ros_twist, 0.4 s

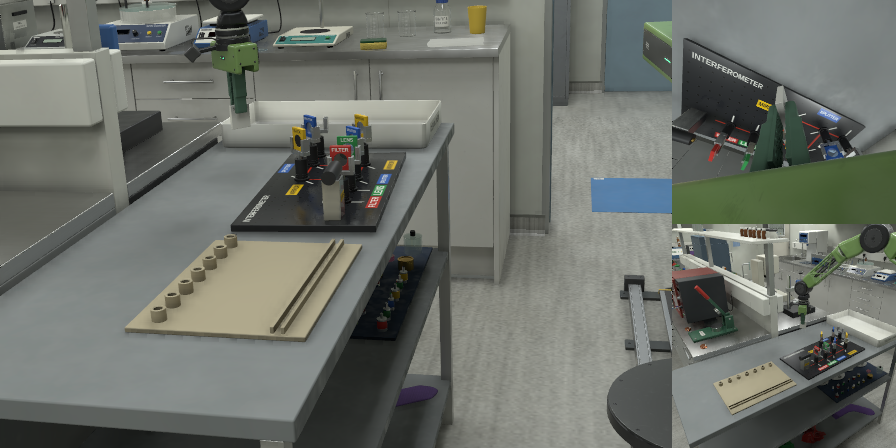R 1004 264 169, 0 1 -100, 62 -79 -1, 7. Base. Camera 586 2044 546, 13 -94 -32, -99 -12 -6

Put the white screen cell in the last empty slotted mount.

twist: {linear: {x: -0.097, y: -0.218, z: 0.005}, angular: {x: -0.01, y: 0.00, z: -0.59}}
gripper: {position: 0.000}
cmd_vel: {linear: {x: 0.000, y: 0.000}, angular: {z: 0.000}}
